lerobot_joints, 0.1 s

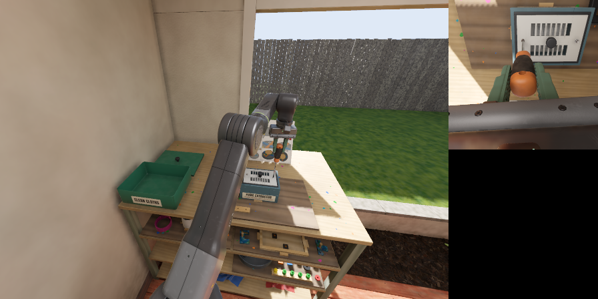R joints 51 55 27 0 97 159, 443 -581 1146, 1 0 -100, 50 87 1, 31. Torso joints 512. Camera -87 -42 1576, 77 -36 -52, -43 -90 0
{"j1.pos": 51.3, "j2.pos": 55.4, "j3.pos": 27.5, "j4.pos": 0.4, "j5.pos": 96.8, "j6.pos": 158.5, "grip.pos": 28, "t1.pos": 511.6}

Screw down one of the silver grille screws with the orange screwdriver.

{"j1.pos": 51.4, "j2.pos": 55.8, "j3.pos": 26.3, "j4.pos": 0.5, "j5.pos": 97.8, "j6.pos": 136.0, "grip.pos": 19, "t1.pos": 511.7}
